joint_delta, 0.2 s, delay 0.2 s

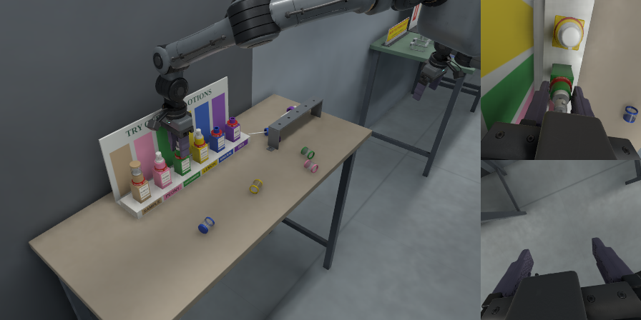R joints -29 10 -7 129 -5 -89 1, 299 -237 933, 19 -6 -98, 25 -96 11, 94. L joints 30 80 -60 59 -60 7 1, 301 720 931, 0 0 -100, -92 -38 0, 37. Torso joints 578. Base. Camera -647 919 1611, 73 -31 -60, -39 -92 0

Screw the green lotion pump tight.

R500500500500500501500500 L488500514501501499999500 B500500500
